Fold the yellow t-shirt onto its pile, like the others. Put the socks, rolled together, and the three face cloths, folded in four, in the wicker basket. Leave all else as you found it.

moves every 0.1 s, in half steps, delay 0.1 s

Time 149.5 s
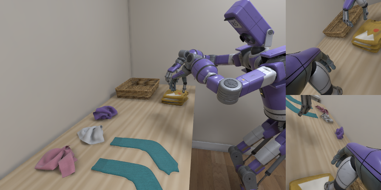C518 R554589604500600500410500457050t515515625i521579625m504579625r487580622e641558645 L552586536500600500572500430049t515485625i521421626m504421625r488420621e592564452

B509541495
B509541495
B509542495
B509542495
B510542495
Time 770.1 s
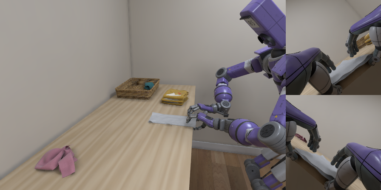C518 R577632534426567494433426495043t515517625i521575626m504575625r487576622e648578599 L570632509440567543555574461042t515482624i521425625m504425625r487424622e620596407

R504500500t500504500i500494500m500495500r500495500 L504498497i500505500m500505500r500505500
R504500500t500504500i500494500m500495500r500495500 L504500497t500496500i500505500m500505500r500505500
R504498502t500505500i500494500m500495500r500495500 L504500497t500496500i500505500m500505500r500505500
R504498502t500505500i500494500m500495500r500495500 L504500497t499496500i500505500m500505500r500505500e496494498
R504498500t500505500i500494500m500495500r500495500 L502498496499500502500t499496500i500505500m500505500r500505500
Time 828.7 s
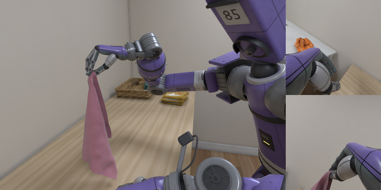C518 R457530404437575481425435490000t512540625i518552626m503550626r487547621e515559473 L482582331447555564579507560024t515473624i521433625m504434625r487433622e588565272

R543486451500490496500 L515496490508494502500
R543488451501490494500 L515494490508494502500
R544488449503490495500 L514496492510494503500
R544490449503490495500 L514498492510494503500
R544490449501490494500 L514498492508494502500
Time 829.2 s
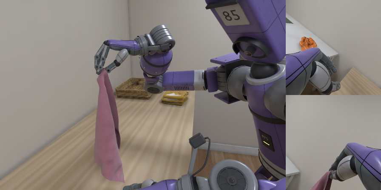C518 R468527391442578476423438483000t512540625i518552626m503550626r487547621e511554464 L485580329442549565576503565024t515473624i521433625m504434625r487433622e593564270

R544494449501490494500 L514496492508494502500
R543496451503490495500 L512496491508496502500
R534498459503492495500 L510498494506496501500
R525496471500494496500e495484479 L507498495
R513500484e499490490 L504500497502498501500
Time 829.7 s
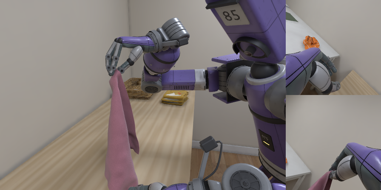C518 R479525378448581473422442475000t512540625i518552626m503550626r487547621e507549453 L488579327438543566573500569024t515473624i521433625m504434625r487433622e598563269

hold
hold
hold
hold
hold
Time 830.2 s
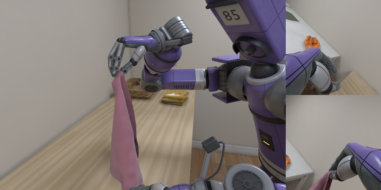C518 R481525376450582472422443474000t512540625i518552626m503550626r487547621e507548451 L489579326437542565572500569024t515473624i521433625m504434625r487433622e598563269

hold
hold
hold
hold
hold
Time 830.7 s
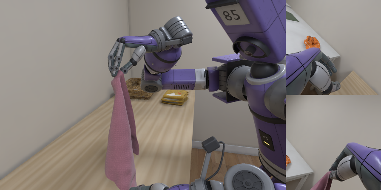C518 R481525376450582472422443474000t512540625i518552626m503550626r487547621e507548452 L489579326437542565572500569024t515473624i521433625m504434625r487433622e598563269

hold
hold
hold
hold
hold
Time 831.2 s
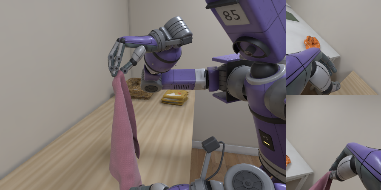C518 R481525376450582472422443474000t512540625i518552626m503550626r487547621e507548452 L489579326437542565572500569024t515473624i521433625m504434625r487433622e598563269

hold
hold
hold
hold
hold
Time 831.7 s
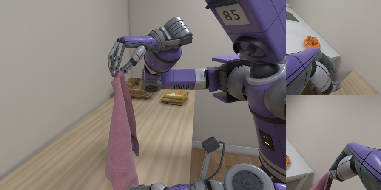C518 R481525376450582472422443474000t512540625i518552626m503550626r487547621e507548452 L489579326437542565572500569024t515473624i521433625m504434625r487433622e598563269

hold
B500500499
B500500495
B499501487
B499501479
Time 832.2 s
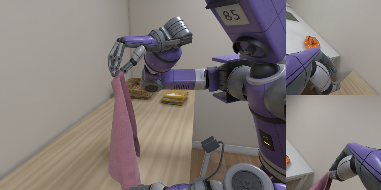C518 R481525377449582472422443475000t512540625i518552626m503550626r487547621e507548452 L488579327438542566573500569024t515473624i521433625m504434625r487433622e598563269

B499501471
B499501464
B498502456
B498503451
B497503444
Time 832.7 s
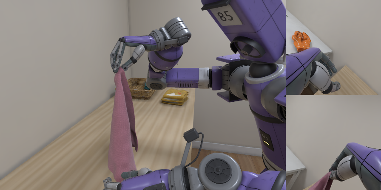C518 R480525391447582478419443484000t512540625i518552626m503550626r487547621e515548463 L482579341445542572580500560024t515473624i521433625m504434625r487433622e584563271

B497503438
B497503433
B497503427
B497503425
B497504420
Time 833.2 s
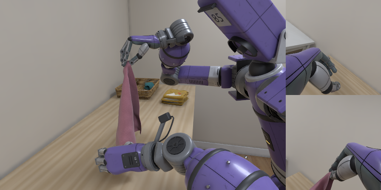C518 R484525420443582491418443502000t512540625i518552626m503550626r487547621e535548482 L475579370463542583591500540024t515473624i521433625m504434625r487433622e558563280

B496504418
B496504416
B496504414
B497504413
B497504413
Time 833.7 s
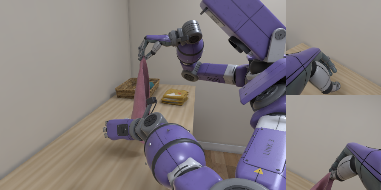C518 R500525455443582508422443527000t513540625i518552626m503550626r487547621e566548500 L475579411490542590599500511024t515473624i521433625m504434625r487433622e528563299

B496504414
B496504414
R501498498 B496504416
B497504419
B497504422
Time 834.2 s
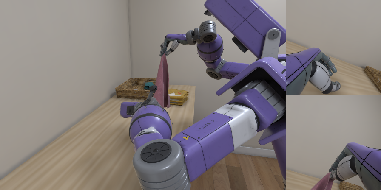C518 R525525485448582525434443549000t513540625i518552626m503550626r487547621e602548507 L489579450518542589598500480024t515473624i521433625m504434625r487433622e504563328

B497503429
B497503434
B497503439
B497503445
B498502449
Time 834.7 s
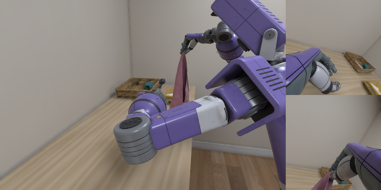C518 R553525503456582538449443564000t513540625i518552626m503550626r487547621e632548505 L508579479540542581590500456024t515473624i521433625m504434625r487433622e492563356

B498502456
B499502464
B499501472
B499501480
B499501487
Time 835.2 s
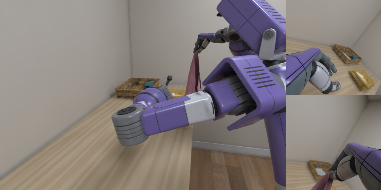C518 R570525510462582544459443571000t513540625i518552626m503550626r487547621e649548500 L523579493552542574582500443024t515473624i521433625m504434625r487433622e489563374

hold
hold
L500500500
hold
hold
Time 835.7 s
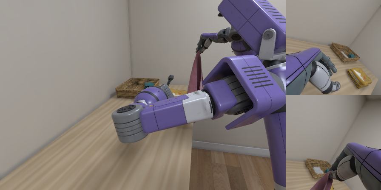C518 R573525511464582545461443572000t513540625i518552626m503550626r487547621e652548498 L525579495553542573581500441024t515473624i521433625m504434625r487433622e488563377

hold
hold
hold
hold
hold
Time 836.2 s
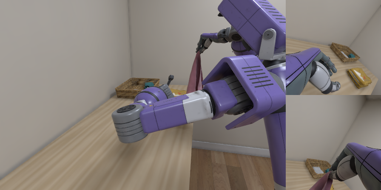C518 R573525511464582545461443572000t513540625i518552626m503550626r487547621e652548498 L525579494553542573581500441024t515473624i521433625m504434625r487433622e488563377

hold
hold
hold
hold
hold
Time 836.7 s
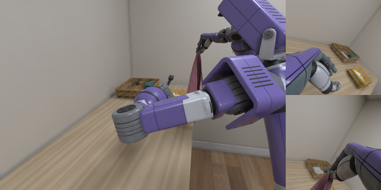C518 R573525511464582545461443572000t513540625i518552626m503550626r487547621e652548498 L525579494553542573581500441024t515473624i521433625m504434625r487433622e488563377

hold
hold
hold
hold
hold
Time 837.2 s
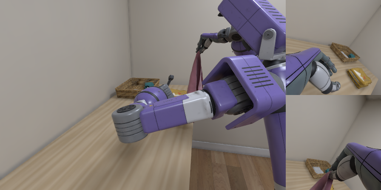C518 R573525511464582545461443572000t513540625i518552626m503550626r487547621e652548498 L525579494553542573581500441024t515473624i521433625m504434625r487433622e488563377

hold
hold
hold
hold
hold
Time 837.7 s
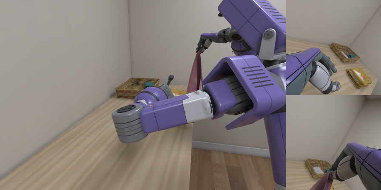C518 R573525511464582545461443572000t513540625i518552626m503550626r487547621e652548498 L525579494553542573581500441024t515473624i521433625m504434625r487433622e488563377

hold
hold
hold
hold
hold
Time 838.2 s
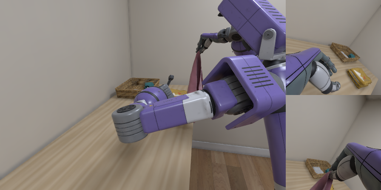C518 R573525511464582545461443572000t513540625i518552626m503550626r487547621e652548498 L525579494553542573581500441024t515473624i521433625m504434625r487433622e488563377

hold
hold
hold
hold
hold
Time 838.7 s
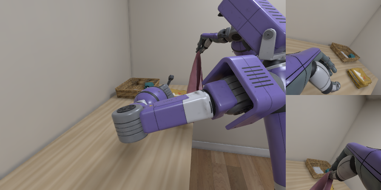C518 R573525511464582545461443572000t513540625i518552626m503550626r487547621e652548498 L525579494553542573581500441024t515473624i521433625m504434625r487433622e488563377

hold
hold
hold
hold
hold
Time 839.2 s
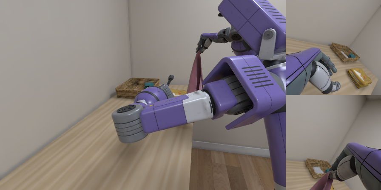C518 R573525511464582545461443572000t513540625i518552626m503550626r487547621e652548498 L525579494553542573581500441024t515473624i521433625m504434625r487433622e488563377

hold
hold
hold
hold
hold
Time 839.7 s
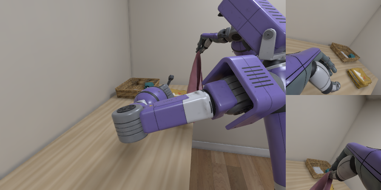C518 R573525511464582545461443572000t513540625i518552626m503549626r487547621e652548498 L525579494553542573581500441024t515473624i521433625m504434625r487433622e488563377

hold
hold
hold
hold
hold
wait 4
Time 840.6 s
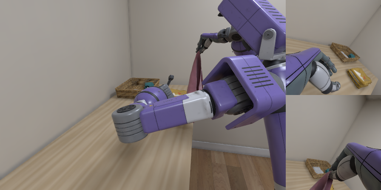C518 R573525511464582545461443572000t513540625i518552626m503549626r487547621e652548498 L525579494553542573581500441024t515473624i521433625m504434625r487433622e488563377

hold
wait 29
R497500505500504500500 L507502499501502498500
R495498513500508500500 L515504497
R491498520498514499500 L524508497504504497500
R490498526498518499500 L530510496506504497500
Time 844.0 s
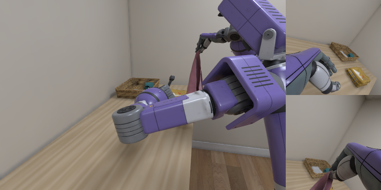C518 R572525513465582546464443574000t513540625i518552626m503549626r487547621e651548498 L527580494555541573580500440024t515473624i521433625m504434625r487433622e488563377

R487498527498518499500 L532512495505506496500
R489496528498518499500 L534510496505506496500
R489496528498518499500 L536510497505506496500
R489498528500518500500 L534510496505506496500
R489498528500520500500 L532510495505506496500
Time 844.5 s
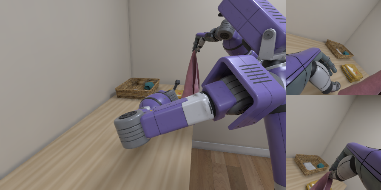C518 R570524520474583549476445580000t513540625i518552626m503549626r487547621e645544498 L536582493560536572577500436024t515473624i521433625m504434625r487433622e490568378

R490498526500518500500 L531510494505504496500
R490496522500514500500 L527510497505504496500
R493498517500510500500 L522506498504504497500
R495498509500506500500
R499500502 L503500499
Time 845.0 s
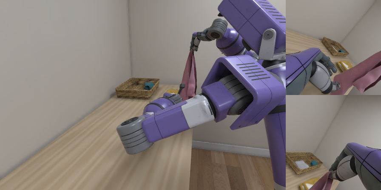C518 R568524526481583552487446583000t513540625i518552626m503549626r487547621e640541497 L543584492563531571575500433024t515473624i521433625m504434625r487433622e491573379

hold
hold
hold
hold
hold
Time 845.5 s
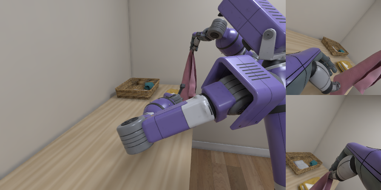C518 R568524526481583552487445583000t513540625i518552626m503549626r487547621e639541497 L543584492563531571575500433024t515473624i521433625m504434625r487433622e492574379

hold
hold
hold
hold
hold
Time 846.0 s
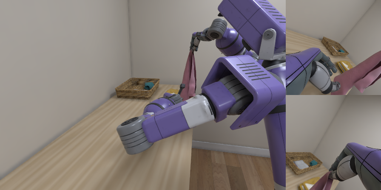C518 R568524526481583552487445583000t513540625i518552626m503549626r487547621e639541497 L543584492563531571575500433024t515473624i521433625m504434625r487433622e491574379

hold
hold
hold
hold
hold
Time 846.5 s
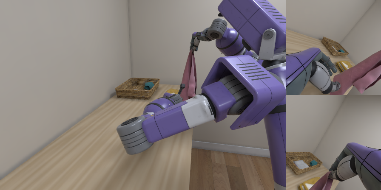C518 R568524526481583552487445583000t513540625i518552626m503549626r487547621e639541497 L543584492563531571575500433024t515473624i521433625m504434625r487433622e491574379

hold
hold
hold
hold
hold
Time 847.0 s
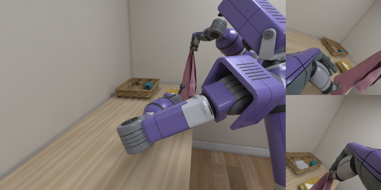C518 R568524526481583552487445583000t513540625i518552626m503549626r487547621e639541497 L543584492563531571575500433024t515473624i521433625m504434625r487433622e491574379

hold
hold
hold
hold
hold
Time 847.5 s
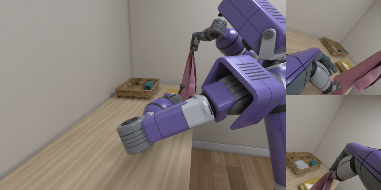C518 R568524526481583552487445583000t513540625i518552626m503549626r487547621e639541497 L543584492563531571575500433024t515473624i521433625m504434625r487433622e491574379

hold
hold
hold
hold
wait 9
L506494506501502498500t500503500i500497500m500497500r500497500
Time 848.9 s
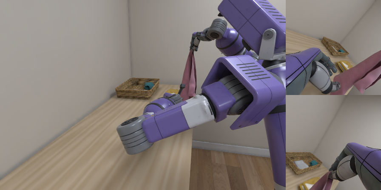C518 R568524526481583552487445583000t513540625i518552626m503549626r487547621e639541497 L543584492563531571575500433024t515473624i521433625m504434625r487433622e491574379

L512486511504504497500
L518478517505506496500
L521470520506506494500e500502530
L523468524506508494500
L523468524506508494500
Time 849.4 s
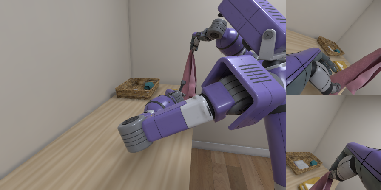C518 R568524526481583552487445583000t513540625i518552626m503549626r487547621e639541497 L547579496567526569572500430030t515476624i521430625m504431625r487430622e492575383

L525466525506508494500
L525466525506508494500
L525468525505508496500
L525468525506508494500
L523468524506508494500
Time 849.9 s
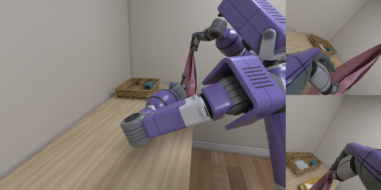C518 R568524526481583552487445583000t513540625i518552626m503549626r487547621e639541497 L554570502574520565566500425030t515476624i521430625m504431625r487430622e493576392

L523468524506508494500
L519474520505506496500
L515480515504504497500
hold
hold
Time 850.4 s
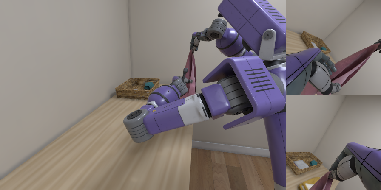C518 R568524526481583552487445583000t513540625i518552626m503549626r487547621e639541497 L559563507578514561562500421030t515476624i521430625m504431625r487430622e494577400

L500500500
hold
hold
hold
hold
hold
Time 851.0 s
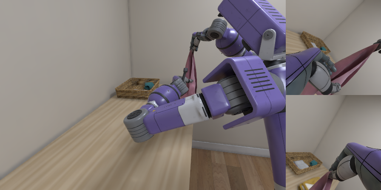C518 R568524526481583552487445583000t513540625i518552626m503549626r487547621e639541497 L559563507578514561562500422030t515476624i521430625m504431625r487430622e494577401

hold
hold
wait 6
L505500503
L510500508
L516500513e507502520
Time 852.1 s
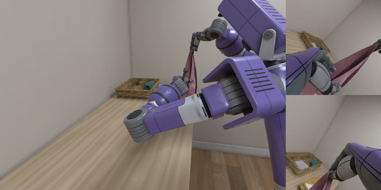C518 R568524526481583552487445583000t513540625i518552626m503549626r487547621e639541497 L559563508578514561562500422030t515476624i521430625m504431625r487430622e495577401

L520500518e511504526
L523500520e513508530
L523502520
L523502517
L521504516
